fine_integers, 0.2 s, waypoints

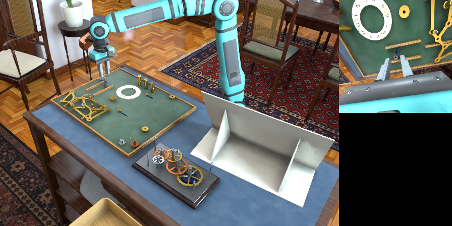R 552 -480 92, 0 0 -100, 99 -10 0, 27. Base. Camera 1415 454 820, -66 -43 -61, -56 83 3
55181,-47962,9180,23287,21046,58,2750,0,0,0

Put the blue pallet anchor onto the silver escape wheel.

55200,-48067,6974,22879,21513,59,2750,2,16,2
